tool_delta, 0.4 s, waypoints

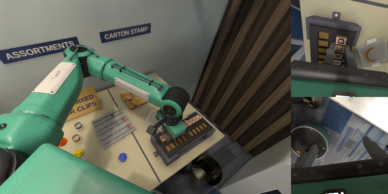R 600 254 -3, 0 100 0, 93 0 -37, 110. L 88 487 256, 0 100 0, -50 0 87, 21. Base. Head 22 45. Camera 561, 0 71 70, 100 0 0

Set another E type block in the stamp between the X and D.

R501500500 L500500502500501500512 B500500500 E499500
